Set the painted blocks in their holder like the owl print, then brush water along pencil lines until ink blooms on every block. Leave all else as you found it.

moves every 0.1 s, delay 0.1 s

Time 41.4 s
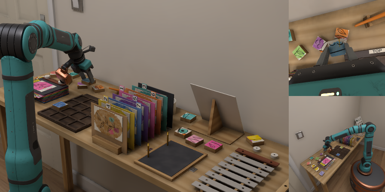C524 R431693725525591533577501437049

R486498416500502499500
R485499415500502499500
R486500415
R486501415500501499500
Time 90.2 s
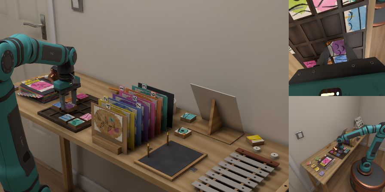C524 R416700667500600500433500426049

R499508499
R499509499
R499507499500500500500
R499504499501500500511
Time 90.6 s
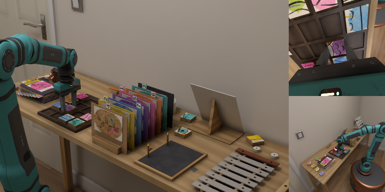C524 R416703667499600499433499425049

hold
hold
hold
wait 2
R500491499
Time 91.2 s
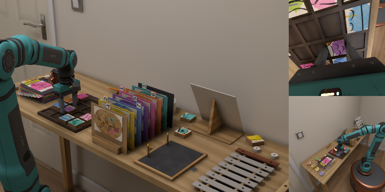C524 R416704667499600500433500425060

R500484501
R499476507500499500500
R497474517500498500500
R493475536499494500500
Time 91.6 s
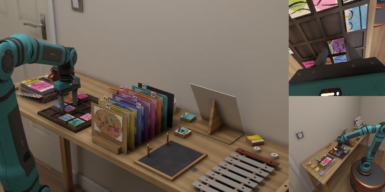C524 R416700668499600500434500425060

R489478555500491500514
R486482569500489500500
R484486577500487500500
R484488579500486500500
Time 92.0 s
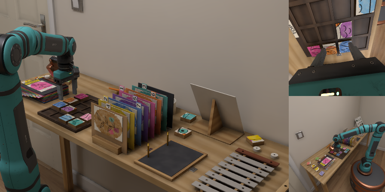C524 R413693683500600500440499420074

R484490580500485500500
R484490580500485501500
R485490580500485501500
R485492579500485501500
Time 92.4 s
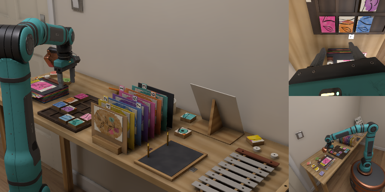C524 R408689709500600499454499411074

R485495578500485500500
R485501573500486500500
R486507567500487500500
R486516561501489500500
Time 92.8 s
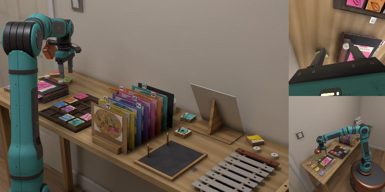C524 R403688734500600498469498405074

R487523555502490500500
R489529544502492500500
R491529531502494500500
R495521516
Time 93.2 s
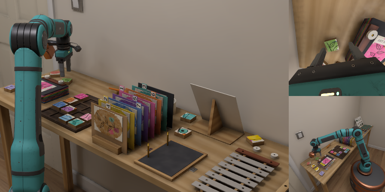C524 R399695753500600498481498402074

R498511507
hold
hold
hold
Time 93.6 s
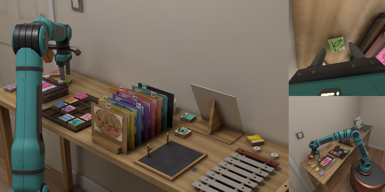C524 R398700758500600499483499401074

hold
hold
hold
R501498498
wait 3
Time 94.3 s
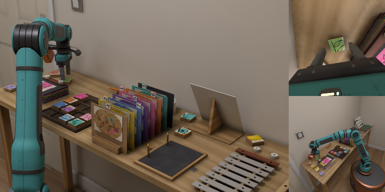C524 R398700758500600500483500401074

hold
R500505499500501500500
R501512498500502500500
R501515498
R501513499501502500500
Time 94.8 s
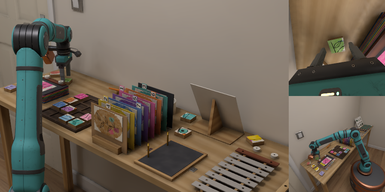C524 R398703758500600499482499402074

R500507499
R500503499501501500460
R500500499500500500460
R500499499500500500460
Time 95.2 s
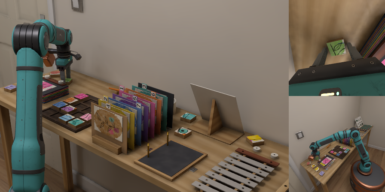C524 R398706758500600500481500402053

R500499499500500500490
R500499499500500500490
R500499499500500500490
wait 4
R501487495500504500500
R501475490500511500500
R502463480500523500500
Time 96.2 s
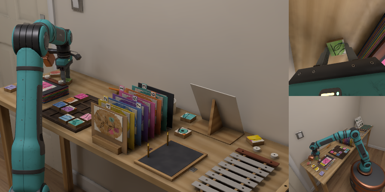C524 R398705758500600500480500402049

R502459471499533500500
R503461464499541500500
R502467461499545500500
R502474461499545500500
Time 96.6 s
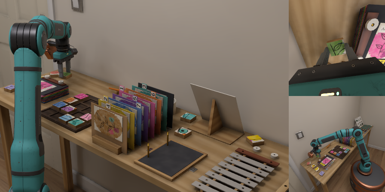C524 R398694750500600499451499413049

R501480462499544500500
R500485464499542500500
R499488464499541500500
R498491463500542500500
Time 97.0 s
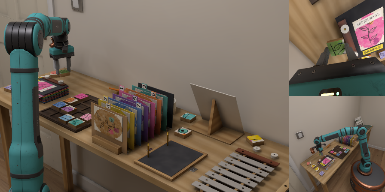C524 R399687738499600499415499448049

R498494460500545499500
R498497457500547499500
R498499456500549500500
R497502456500550500500
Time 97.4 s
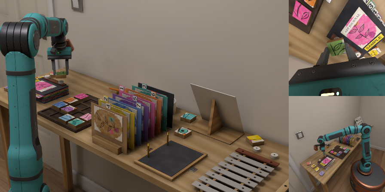C524 R398685726499600499400499495049

R497503455500550500500
R497504455500550499500
R497504455500550499500
R497505455500551500500
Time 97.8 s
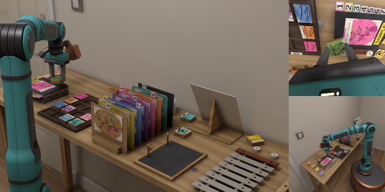C524 R397686712499600500413499549049

R498506455499551500500
R498506455499551500500
R498506455499550500500
R497506455499550500500
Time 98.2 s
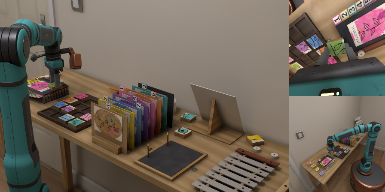C524 R396688697499600500453499588049

R497507454500550500500
R498508454499550500500
R498509454499550500500
R498512455499549500500
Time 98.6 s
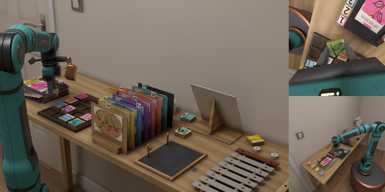C524 R395691683500600501508499600049

R498515457499546500500
R498519465499537500500
R498521474499527500500
R499516485
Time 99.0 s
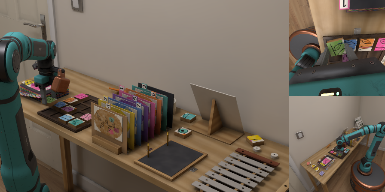C524 R395696669500600500556500583049

R499509493500507500500
hold
hold
R500499499
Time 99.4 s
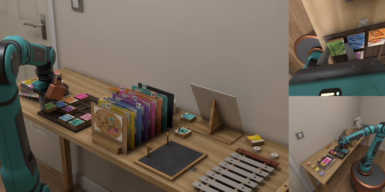C524 R394700666500600500567500574049

hold
R500500499
R500502499
R500505500
R500508500
R499508499
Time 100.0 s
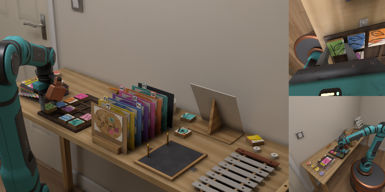C524 R394701666500600500567500574049

R499506499
R499503499500501500510
R500500499500501500505
hold
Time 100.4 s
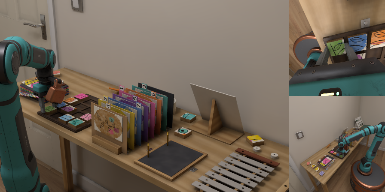C524 R394703666500600500567500574056

hold
hold
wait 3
R499500500
hold
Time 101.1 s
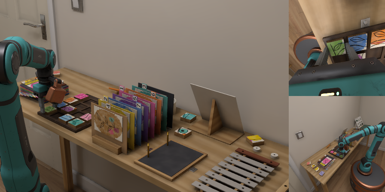C524 R394703666500600500567500574054

hold
hold
hold
R500492499
R499484500
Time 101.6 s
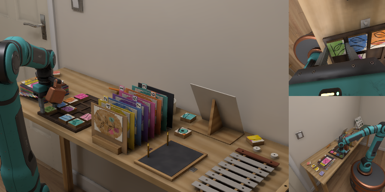C524 R394704666500600500567500574054

R498476508500498500500
R497472520500496499500
R494471542501492499500
R492474560501488500520
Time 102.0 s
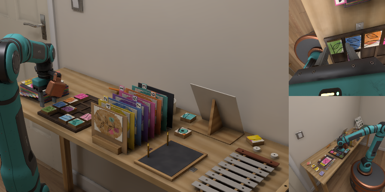C524 R394696670500600500566500576054

R489479575500485500500
R489483581500483500500
R488486583500482500500
R489489584501481500500
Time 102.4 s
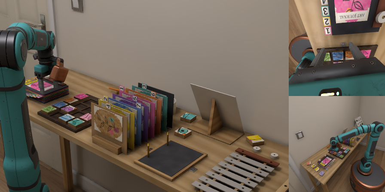C524 R391690693500600500552500585074

R489492584501480500500
R489494584501480500500
R490496584500480501500
R491497584500480501500
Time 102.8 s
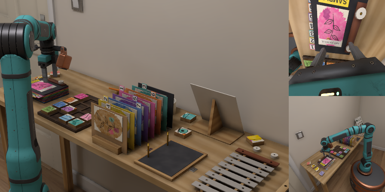C524 R387687721501600500532500595074

R491500585500480501500
R491503584500481500500
R490507584500482500500
R489512583501482500500
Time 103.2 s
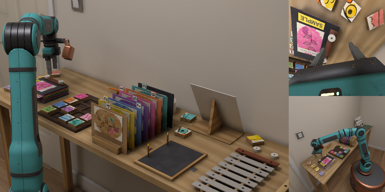C524 R384688749500600499510501599074

R488518582501483500500
R488524577502485500500
R490527562502488501500
R493527544502492501500
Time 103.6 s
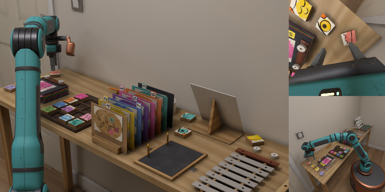C524 R380694775501600499491501600074

R496519524
R498509510501498500500
hold
hold
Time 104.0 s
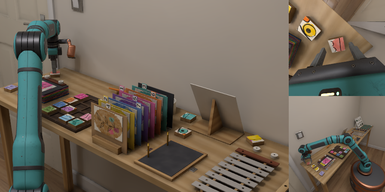C524 R379700784500600500486500599074

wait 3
R501498499
hold
hold
R501505498
R501512498
R501515498
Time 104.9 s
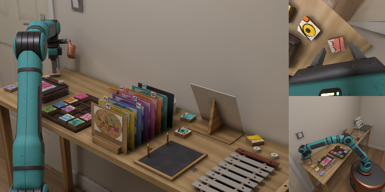C524 R379701784500600500486500599074

R501513499
R500507499
R500503499500500500460
R500501499500500500460
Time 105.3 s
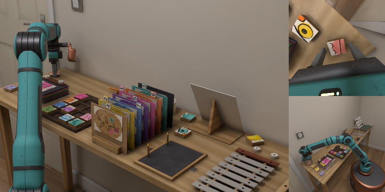C524 R379705784500600500486500599074

R500500499500500500460
R500499499500500500490
R500499499501500500490
R500499499501500500490
hold
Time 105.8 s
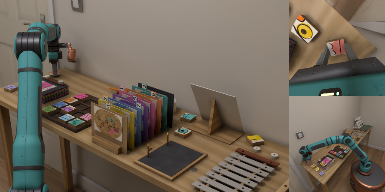C524 R379706784500600500486500599049

hold
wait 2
R502488492500496500500
R505476483500492500500
R510465466500484501500
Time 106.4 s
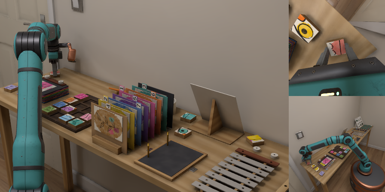C524 R379705783500600500484500599049

R513460452500477501500
R515463441499471500500
R516467435499468500500
R516473433499466500500
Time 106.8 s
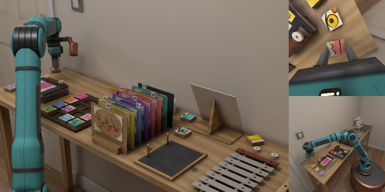C524 R383693768499600500459500591049

R517478432499466500500
R516483431500465500500
R516487430500465500500
R514491429500464500500
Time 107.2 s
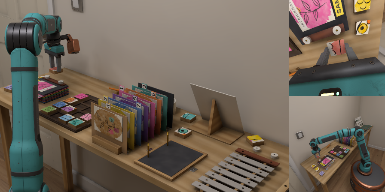C524 R388687747500600499428500569049

R514495429500464500500
R514498429500464500500
R514501430500464500500
R514503429500464500500
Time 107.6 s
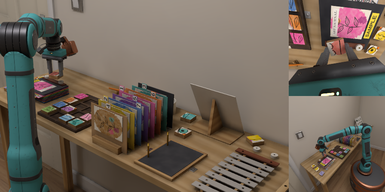C524 R393685724500600499406500535049

R513505429500464500500
R513506429500465500500
R513507430500465500500
R514508429500465500500
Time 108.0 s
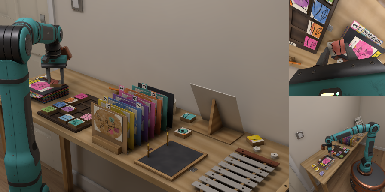C524 R397687701500600499400500495049

R514509429500465500500
R514509429500465500500
R513511429500466500500
R513514430500467501500
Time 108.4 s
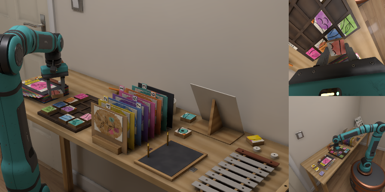C524 R402691679500600500410500457049

R512517434500469501500
R510521447500475500500
R507522462500483500500
R504517479499490500500
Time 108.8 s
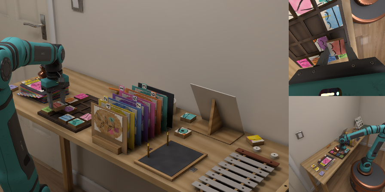C524 R405697659500600500429500430049

hold
hold
R500500498
hold
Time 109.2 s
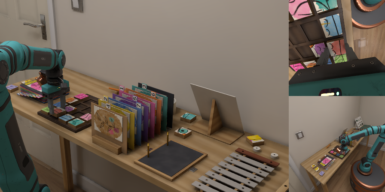C524 R406700655500600499433499426049

hold
hold
hold
R499499500
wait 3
R499502500501500499500
R499504500
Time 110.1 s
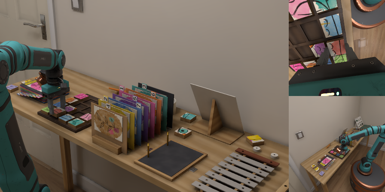C524 R406700655500600499433499426049

R499507499
R499508499
R499507499
R499504500500500500510
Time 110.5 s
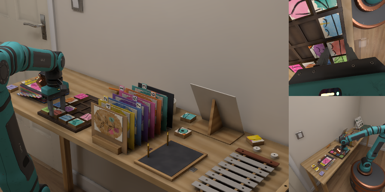C524 R406702655500600500433500426049

R500501500500500500505
R500500499
hold
hold
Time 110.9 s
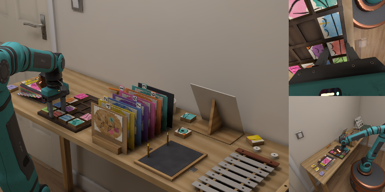C524 R406704656500600500433500426054

hold
R499492499
R499484501
R496477507500503500500
R492475517500508500500
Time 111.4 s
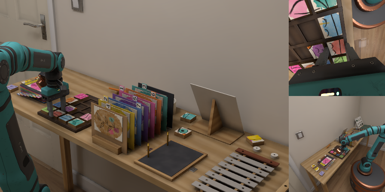C524 R406702655500600500433500426054

R485478534500515500500
R479482549500522500520
R474487560500527500500
R471489566500530500500
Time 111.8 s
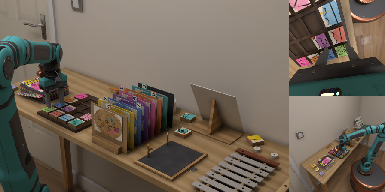C524 R402695664501600500424500436057

R470491568501531500500
R470491568501531500500
R471491568501531500500
R472490568501531500500
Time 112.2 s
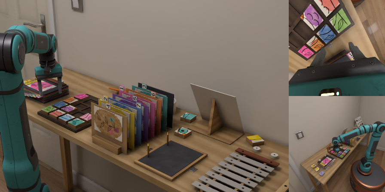C524 R393692686501600500406501465074

R472490569501531500500
R473490569501531500500
R472490570500530500500
R473490569500530499500
